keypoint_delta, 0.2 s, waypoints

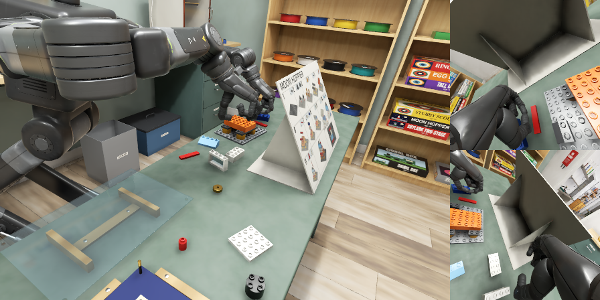R 59 276 658, 1 100 -1, 99 0 17, 24, tips 17 19 106, 16 74 108, 6 43 74, -10 40 66, -22 39 59. L 173 369 976, 0 100 0, -91 0 40, 0, tips 17 -39 106, 19 -51 107, 7 -44 69, -10 -41 60, -22 -40 55. Base. Camera 1173, 4 49 87, 100 -8 0

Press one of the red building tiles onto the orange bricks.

R500500500505500501496500499t500500501i500500500m500500499r500500500l501500499 L501509501t500498500i500501499m500500501r500500500l500500500 B500500500
